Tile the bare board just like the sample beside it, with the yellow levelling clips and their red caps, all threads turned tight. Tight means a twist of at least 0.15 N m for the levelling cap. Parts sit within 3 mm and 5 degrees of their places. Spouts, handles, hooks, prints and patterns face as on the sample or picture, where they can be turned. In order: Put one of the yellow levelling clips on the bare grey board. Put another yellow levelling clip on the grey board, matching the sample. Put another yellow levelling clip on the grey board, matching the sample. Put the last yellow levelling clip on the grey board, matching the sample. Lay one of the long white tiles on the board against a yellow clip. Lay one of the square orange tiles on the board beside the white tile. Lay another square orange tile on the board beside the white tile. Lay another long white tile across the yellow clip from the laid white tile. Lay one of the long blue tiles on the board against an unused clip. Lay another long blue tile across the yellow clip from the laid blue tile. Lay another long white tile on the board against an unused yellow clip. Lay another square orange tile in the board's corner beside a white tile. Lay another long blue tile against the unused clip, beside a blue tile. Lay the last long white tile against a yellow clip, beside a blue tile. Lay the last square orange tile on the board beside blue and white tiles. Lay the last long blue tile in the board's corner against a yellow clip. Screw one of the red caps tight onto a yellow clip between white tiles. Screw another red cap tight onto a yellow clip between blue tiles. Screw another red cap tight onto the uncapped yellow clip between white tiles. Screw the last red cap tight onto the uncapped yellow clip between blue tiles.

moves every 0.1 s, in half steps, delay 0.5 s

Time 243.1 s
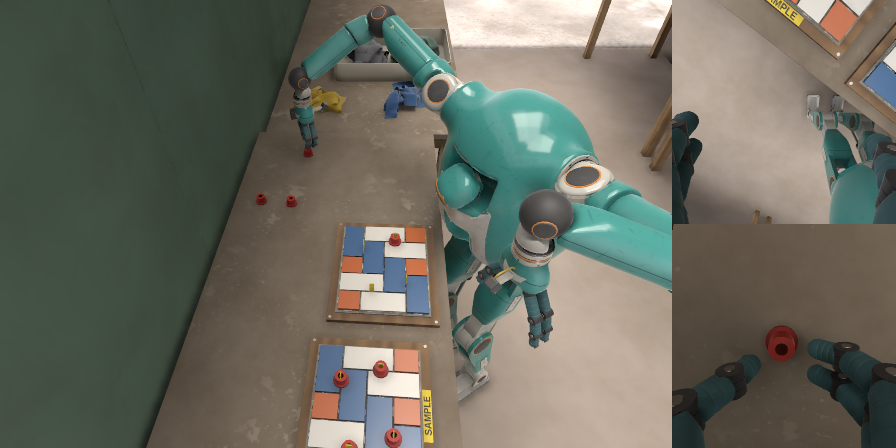C546 R461738571500600499541499409036t500473646i512526646m488526647e525646590 L570682362501600500453500588126t500575645i512426647m488426647e639645344

R500510500498500500500t500502499i500499500m500498499
R498522500t500508498i500495499m500494498
R498530500t500503500i500499500m500498500
R500528500t500508498i500494499m500494499
R500520500t500497501i500500501m500502501
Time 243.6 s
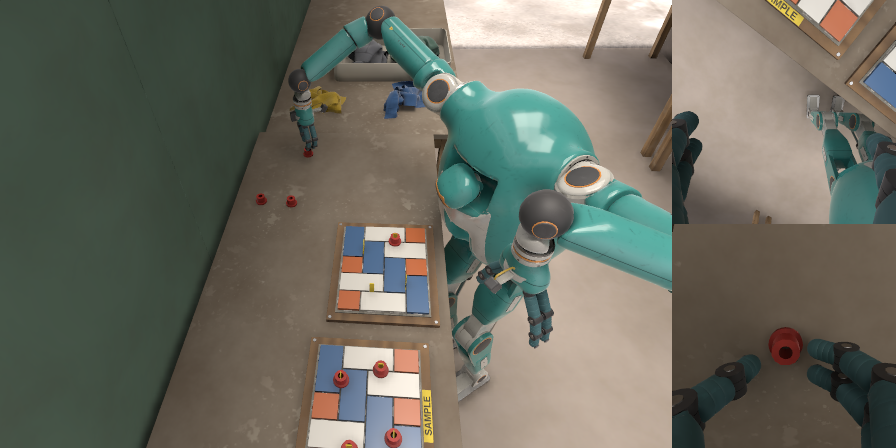C546 R461740571500600500543500410036t500473646i512526646m488526647e524646590 L570682362501600500453500588126t500575645i512426647m488426647e639645344

R500514500
Rm500503501
hold
hold
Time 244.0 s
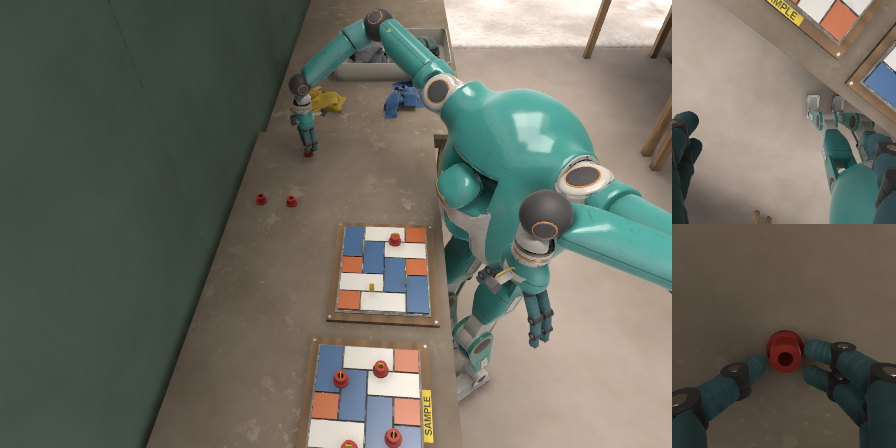C546 R460744571500600499543499410028t500478645i512524646m488523646e523648590 L570682362501600500453500588126t500575645i512426647m488426647e639645344

hold
Rt500504500i500495500m500496500
Rt500505500m500495500
Ri500495500m500495500
